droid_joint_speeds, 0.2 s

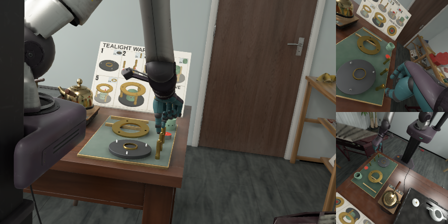R joints 46 43 16 114 -40 -13 10, 507 -199 896, 5 0 -100, 99 -10 5, 17, tips 15 24 125, 15 69 126, 6 43 75, -10 40 66, -21 39 59. Torso joints 737. Camera -585 -377 1271, 95 14 -28, 18 -98 11

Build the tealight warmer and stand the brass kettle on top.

[-0.14, 0.15, -0.16, -0.04, 0.10, -0.15, -0.08, 0.82, 0.000, 0.000, 0.000, 0.000, 0.000, 0.000, 0.000, 0.000, 0.000, 0.000, 0.000, 0.000, 0.000, 0.000, 0.000, 0.000]
